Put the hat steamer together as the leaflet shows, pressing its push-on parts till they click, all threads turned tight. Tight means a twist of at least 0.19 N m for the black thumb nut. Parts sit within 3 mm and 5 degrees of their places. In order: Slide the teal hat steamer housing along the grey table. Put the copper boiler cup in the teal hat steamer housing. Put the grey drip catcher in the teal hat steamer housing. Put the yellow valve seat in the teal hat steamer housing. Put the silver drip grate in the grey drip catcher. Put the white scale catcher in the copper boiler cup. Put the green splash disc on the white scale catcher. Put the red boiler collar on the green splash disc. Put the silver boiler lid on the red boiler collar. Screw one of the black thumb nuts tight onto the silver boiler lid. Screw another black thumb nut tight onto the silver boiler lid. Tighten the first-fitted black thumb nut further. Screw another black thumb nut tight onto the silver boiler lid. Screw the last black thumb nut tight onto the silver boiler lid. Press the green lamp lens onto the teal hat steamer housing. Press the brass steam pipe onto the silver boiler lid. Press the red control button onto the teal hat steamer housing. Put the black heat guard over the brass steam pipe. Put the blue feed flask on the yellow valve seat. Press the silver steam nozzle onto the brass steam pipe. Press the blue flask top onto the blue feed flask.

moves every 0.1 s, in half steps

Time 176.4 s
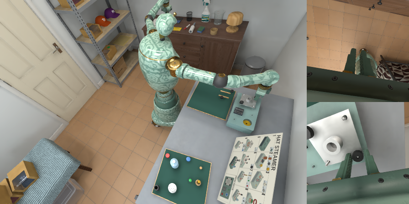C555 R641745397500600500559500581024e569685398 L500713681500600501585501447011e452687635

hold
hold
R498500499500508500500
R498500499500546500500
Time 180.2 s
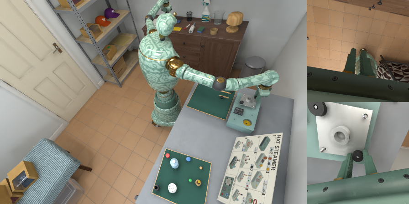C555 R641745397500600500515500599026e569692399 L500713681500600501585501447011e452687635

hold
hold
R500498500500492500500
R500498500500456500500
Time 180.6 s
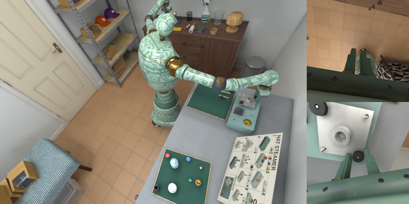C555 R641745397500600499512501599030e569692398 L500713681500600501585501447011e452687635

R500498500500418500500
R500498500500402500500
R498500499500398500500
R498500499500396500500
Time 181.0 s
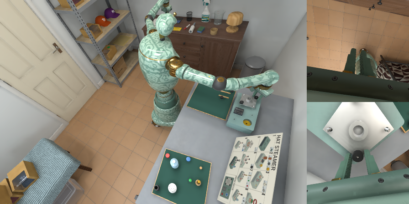C555 R641745397500600499447500585030e569691398 L500713681500600501585501447011e452687635

R500500500500396500500
R500498500500398500500
R500498500500398500500
R498500499498396499500
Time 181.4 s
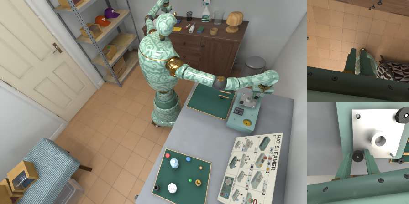C555 R641745397500600500403500522030e569690398 L500713681500600501585501447011e452687635

R498500499500398500500
R498498499499398502500
R500498500499396502500
R500498500500396500500
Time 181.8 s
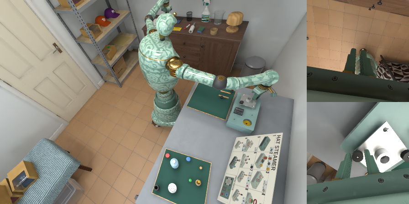C555 R641745397499600499415499447030e569689398 L500713681500600501585501447011e452687635

R500500500500396500500
R498500499500398500500
R500498500500398500500
R501498498500398500500
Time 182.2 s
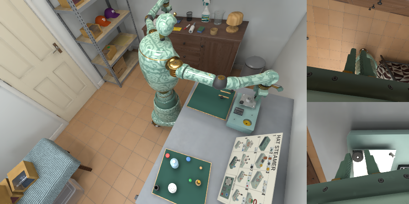C555 R641745397500600499477499403030e569688398 L500713681500600501585501447011e452687635

R500500500500404500500
R498500499500440500500
hold
hold
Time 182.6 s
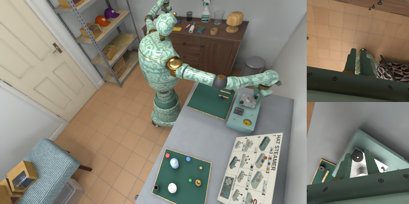C555 R641745397500600499523499403030e569687398 L500713681500600501585501447011e452687635

R500498500500500500491
hold
hold
hold
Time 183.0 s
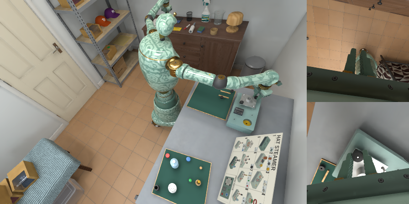C555 R641745397500600499523499403023e569687398 L500713681500600501585501447011e452687635

R498500499500508500500
R498500499500544500500
R498500499500584500500
R500500500500600500500
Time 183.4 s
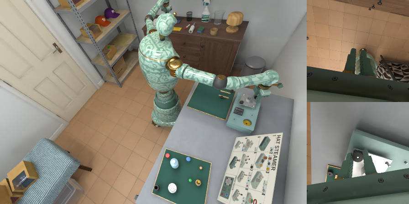C555 R641745397500600499491499400023e569688398 L500713681500600501585501447011e452687635

R500500500500602500500
R498500499501604498500
R498500499501604498500
R498500499500604500500
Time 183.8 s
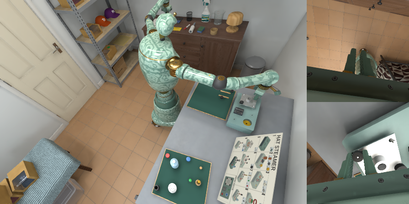C555 R641745397500600499423500436023e568689398 L500713681500600501585501447011e452687635

R498500499500604500500
R500500500500602500500
R500500500500602500500
R498500499500604500500e498498499
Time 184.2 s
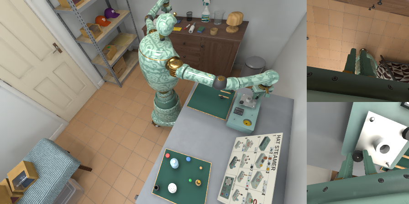C555 R641745397500600499400500509023e569690398 L500713681500600501585501447011e452687635

R498500499501604498500
R498500499501604498500
R498500499500604500500
R498500499500604500500
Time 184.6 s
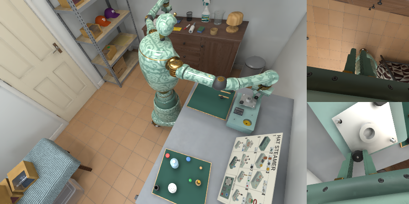C555 R641745397500600499436501577023e569690398 L500713681500600501585501447011e452687635

R498500499500604500500
R498500499500604500500
R498500499500596500500
R498500499500560500500
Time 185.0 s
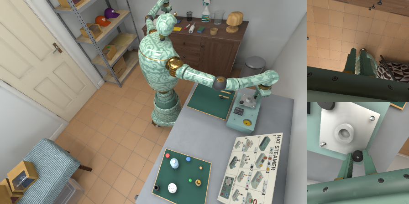C555 R641745397500600499507501600023e569691398 L500713681500600501585501447011e452687635

hold
R498500499500504500500
hold
hold
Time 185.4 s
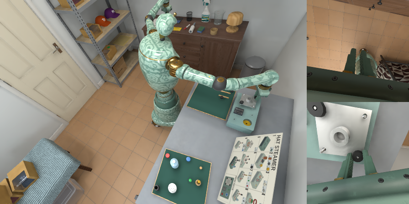C555 R641745397500600499517501599023e569692398 L500713681500600501585501447011e452687635

R498500499500500500507
hold
R500498500500492500500
R500498500500454500500
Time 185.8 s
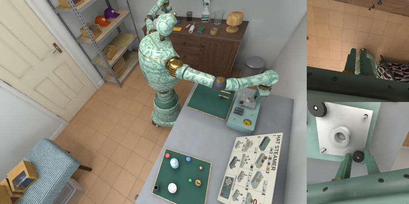C555 R641746397500600499515501599030e569692398 L500713681500600501585501447011e452687635

R500498500500412500500
R500498500500394500500
R500500500500392500500
R498500499500390500500
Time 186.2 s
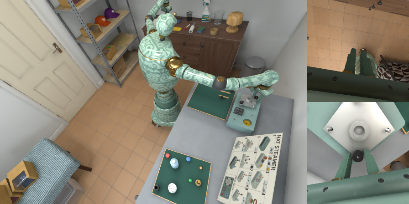C555 R641746397500600499445501583030e569690398 L500713681500600501585501447011e452687635

R498498499499390502500
R500498500499390502500
R500500500500390500500
R500500500500390500500
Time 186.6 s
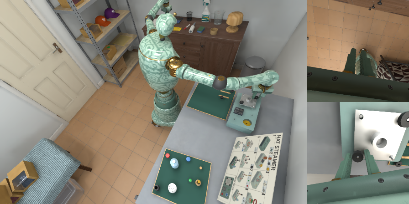C555 R641746397500600499401500515030e569689398 L500713681500600501585501447011e452687635

R498498499500392500500
R498498499500392500500
R500498500500392500500
R500500500499390502500
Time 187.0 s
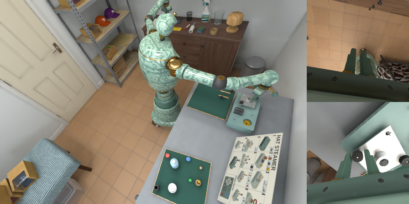C555 R641745397500600499422500437030e568688398 L500713681500600501585501447011e452687635

R500500500499390502500
R500498500500390500500
R498498499500390500500
R498498499500392500500
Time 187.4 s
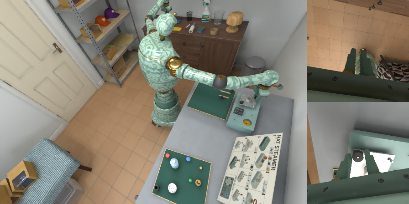C555 R641745397500600499494499400030e569687398 L500713681500600501585501447011e452687635

R501500498500392500500
R500500500499390502500
R498500499499390502500
R498498499502390501500
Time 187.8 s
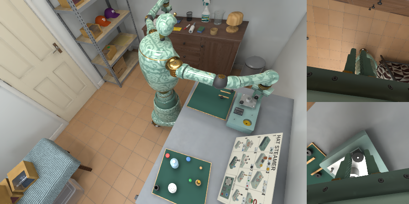C555 R641746397500600499570499429030e569686398 L500713681500600501585501447011e452687635

R500498500502392501500
R500498500500390500500
R500500500500390500500
R498500499499392502500
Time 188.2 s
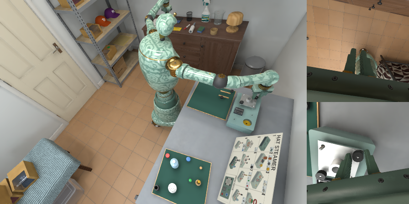C555 R641746397500600500600500504030e569686398 L500713681500600501585501447011e452687635

R498498499499392502500
R500498500500390500500
R500500500500398500500
R498500499500438500500
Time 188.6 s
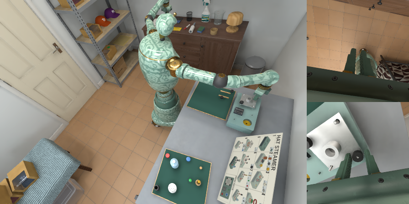C555 R641746397500600499567501574030e569685398 L500713681500600501585501447011e452687635

R498498499500478500500
R500498500500496500500
R500500500500500500486
hold
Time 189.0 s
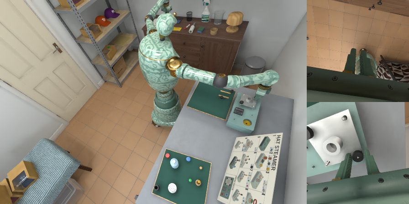C555 R641745397500600499559500581024e569685398 L500713681500600501585501447011e452687635

hold
hold
R498500499500508500491
R498500499500542500500
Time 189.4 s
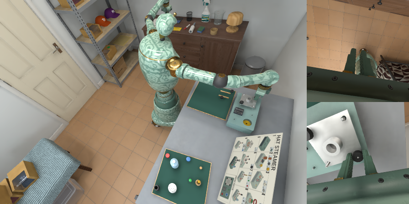C555 R641745397500600499564501577024e569685398 L500713681500600501585501447011e452687635

R498500499500578500500
R500500500500596500500
R500500500500598500500
R500500500501598498500
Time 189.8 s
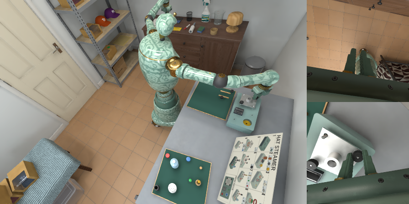C555 R641745397500600499598501518022e569686399 L500713681500600501585501447011e452687635

R498500499501600498504
R499500497500600500500
R499500497500600500500
R498500499500602500490
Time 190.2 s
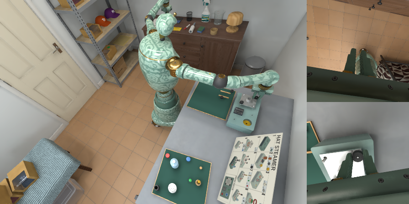C555 R641746397500600499585500447025e569686399 L500713681500600501585501447011e452687635

R500498500501602498490
R500498500501600498490
R500498500498600499500
R498500499500600500500
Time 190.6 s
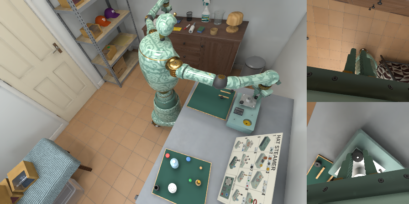C555 R641745397500600499526499403025e569687398 L500713681500600501585501447011e452687635

R500500500501594498490
R500500500500560500500
hold
hold
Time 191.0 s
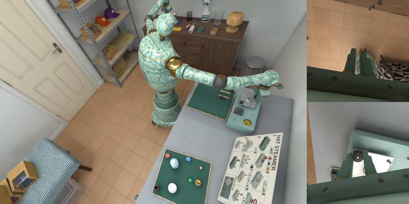C555 R641746397500600499491499400023e569688398 L500713681500600501585501447011e452687635

hold
R498498499500500500510
R498498499500500500509
hold
hold
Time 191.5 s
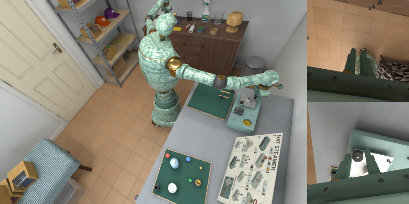C555 R641745397500600499491499400032e569688398 L500713681500600501585501447011e452687635

R500496500500496500500
R500480500500484500500
R496462499500472500500
R483460495500464500500
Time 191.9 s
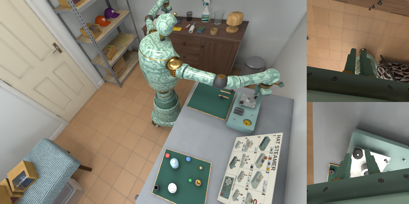C555 R641741397500600500502500400032e568686398 L500713681500600501585501447011e452687635

R465470491500462500500
R441484486500464500500
R422496480502464501500
R412502478502464501500
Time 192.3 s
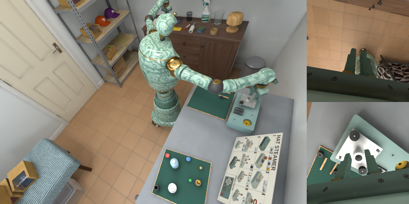C555 R629737394500600499530499405032e557684385 L500713681500600501585501447011e452687635

R416504480502464501500
R435512485501464503500
R457524489501464503500
R477534493501464503500
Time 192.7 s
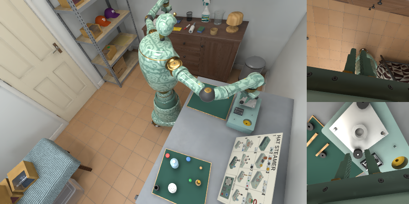C555 R615740391500600500555500416032e545686376 L500713681500600501585501447011e452687635

R493536497502458501500
R499522502500438500500
R500506500500416500500
R500498500500404500500
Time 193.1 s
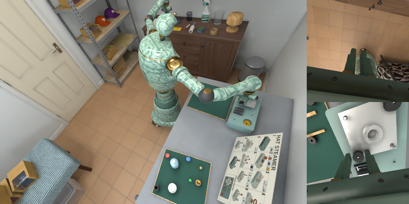C555 R614745391499600500587500451032e544687375 L500713681500600501585501447011e452687635

R498498499500402500500
R498500499500402500500
R500500500502410501500
R500500500502444501500
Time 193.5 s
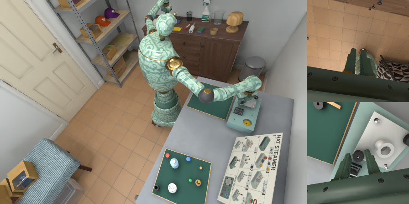C555 R614745391499600500598501520032e544687375 L500713681500600501585501447011e452687635

R500500500500480500500
hold
R498498499500500500485
hold
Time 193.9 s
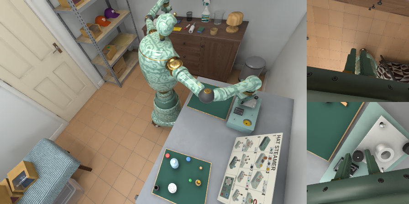C555 R614745391499600500596501529023e544687376 L500713681500600501585501447011e452687635

hold
hold
R498498499500508500492
R498498499500546500500
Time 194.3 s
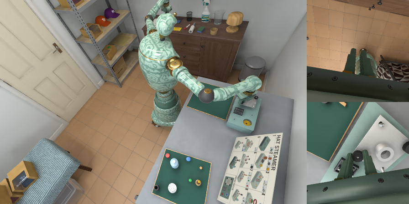C555 R614745391499600500597501523023e544687375 L500713681500600501585501447011e452687635

R498498499500584500500
R498498499500602500500
R498500499500606500500e501496498
R498500499500606500504
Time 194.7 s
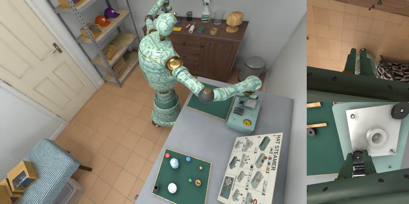C555 R614745391500600501586500450022e544687375 L500713681500600501585501447011e452687635

R498498499499606502500
R498500499499606502500
R498500499499606502500
R498500499499606502500
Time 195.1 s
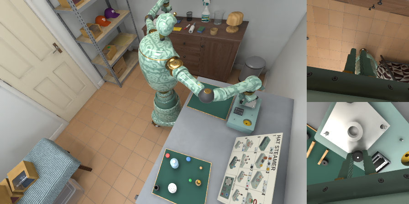C555 R614745390500600500525500403022e544687375 L500713681500600501585501447011e452687635

R497498501499606502500
R497498501499606502500
R497498501500606500500
R497498501500608500500
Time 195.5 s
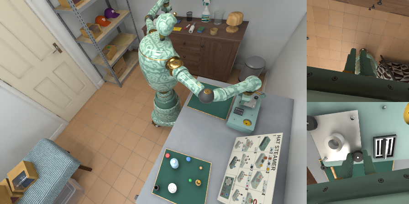C555 R614745390500600500448500414022e544688375 L500713681500600501585501447011e452687635

R497500501499608502500
R497500501501606503500
R497500501502606501500e500494500 Le499500502
R500500500500608500500
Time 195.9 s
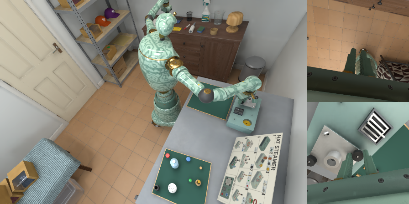C555 R614745391500600501403500476025e544687375 L500713681500600501585501447011e452687635

R499498497499610502490
R498498499499608502490
R498498499500606500500
R498500499500606500500
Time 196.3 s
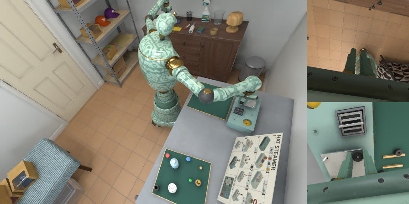C555 R614745391500600500415500553025e544687375 L500713681500600501585501447011e452687635

R498500499499608502490
R498500499499608502490
R497500501500602500490
R497498501500570500500
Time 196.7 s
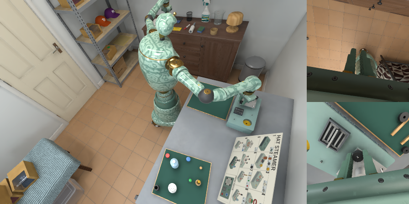C555 R614745390500600500473500596024e543688375 L500713681500600501585501447011e452687635

R497498501501540503500
R499498502502524501490
R500498500500522500500
R500498500500522500500
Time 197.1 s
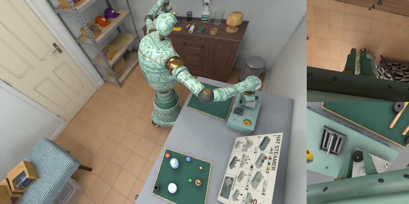C555 R614745390500600500491500600024e544688375 L500713681500600501585501447011e452687635

R500498500500520500500
R499498502500520500500
R497498501500520500500
R497498501500520500500
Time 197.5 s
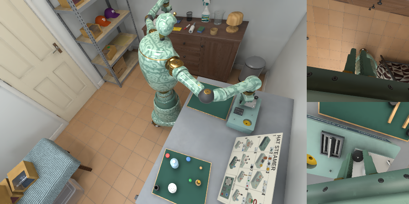C555 R614745390500600500505500600024e544688375 L500713681500600501585501447011e452687635

R499500502500520500500
R499500502502520501500e499510502
R500500500502514501500
hold
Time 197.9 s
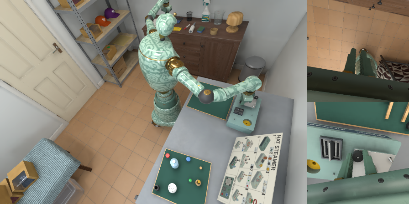C555 R614745390499600500516500599023e544689375 L500713681500600501585501447011e453687635

R500500500500502500500
hold
R499500502500502500510
R499500502500502500508
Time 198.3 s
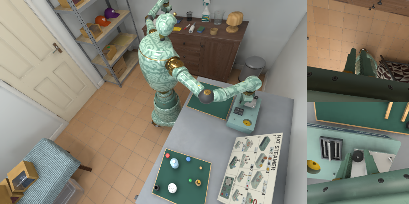C555 R614745391499600500517500599033e544689376 L500713681500600501585501447011e453687635

hold
hold
hold
R499488497
